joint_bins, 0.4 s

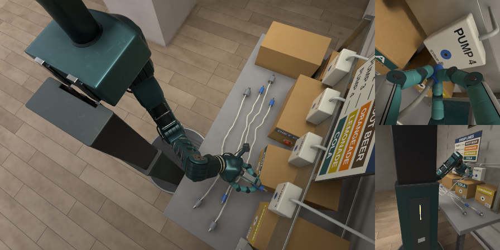R joints 118 14 123 52 -108 42, -6 -474 258, 0 -89 -45, -87 -23 44, 11, tips 0 -17 153, 6 3 148, -16 9 154. Torso joints 716. Base. Camera -121 -365 1028, 23 26 -94, 50 -86 -11

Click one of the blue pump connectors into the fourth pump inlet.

127 131 121 127 132 124 0 128 128 128 128 128 128 128 128 128 128 128 128 128
